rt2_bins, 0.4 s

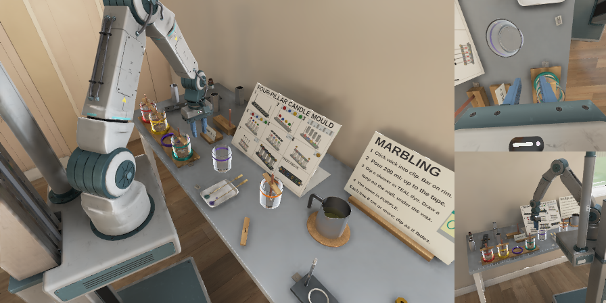R 393 312 160, 0 -1 -100, -99 -16 0, 34. Base. Camera 136 -510 784, 32 69 -65, 90 -44 -2

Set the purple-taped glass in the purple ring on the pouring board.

0 168 83 104 128 127 129 0 128 128 128
